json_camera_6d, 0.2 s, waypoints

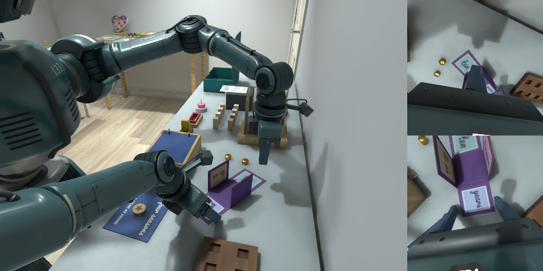R -4 170 605, 41 53 74, 68 37 -64, 84. L 150 59 636, 1 86 51, -13 50 -85, 0. Base. Camera 470, -2 -86 -51
{"right": {"position": [-0.004, 0.170, 0.605], "rotation": [0.612, -0.762, 0.209, 0.676, 0.368, -0.638], "gripper": 0.084}, "left": {"position": [0.150, 0.059, 0.636], "rotation": [0.991, 0.059, -0.121, -0.134, 0.504, -0.853], "gripper": 0.000}, "base": [0.000, 0.000, 0.000]}

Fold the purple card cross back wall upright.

{"right": {"position": [0.001, 0.159, 0.598], "rotation": [0.613, -0.765, 0.195, 0.670, 0.374, -0.641], "gripper": 0.085}, "left": {"position": [0.161, 0.058, 0.664], "rotation": [1.000, -0.017, 0.006, 0.014, 0.506, -0.862], "gripper": 0.000}, "base": [0.000, 0.000, 0.000]}
